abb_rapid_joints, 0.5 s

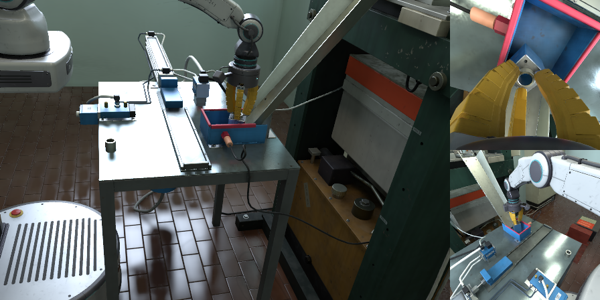R joints 13 76 43 61 -50, 627 -132 80, 0 0 -100, -60 80 0, 25. Torso joints 509. Camera 267 -1125 564, 27 82 -50, 96 -26 10
MoveAbsJ [13.2,76.1,43.4,60.7,-50.2], vmax, fine, tool0;
g_MoveTo 24.5;
Set_torso [509.4];

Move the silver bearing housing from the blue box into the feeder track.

MoveAbsJ [13.0,75.0,46.0,59.1,-52.0], vmax, fine, tool0;
g_MoveTo 15.8;
